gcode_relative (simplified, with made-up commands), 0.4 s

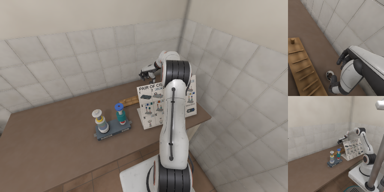R 749 -223 85, -2 1 -100, 87 49 -1, 29, tips 23 31 155, 23 102 157, 9 62 105, -14 57 94, -30 56 84. Base. Camera 17 123 738, 64 -28 -71, -40 -92 0

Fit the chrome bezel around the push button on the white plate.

G91 G1 X6.3 Y-10.2 Z-58.0 A0.0 B0.0 C0.0 S29.6
